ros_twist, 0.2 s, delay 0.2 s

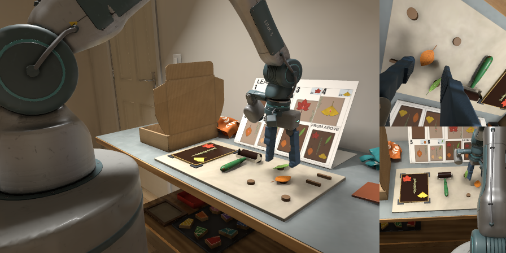R 570 -218 874, 2 11 -99, 20 97 11, 60. Base. Camera -199 -444 1176, 81 54 -25, 54 -84 -6

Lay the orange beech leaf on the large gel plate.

twist: {linear: {x: 0.001, y: -0.033, z: -0.005}, angular: {x: -0.01, y: 0.04, z: -0.42}}
gripper: {position: 0.060}
cmd_vel: {linear: {x: 0.000, y: 0.000}, angular: {z: 0.00}}
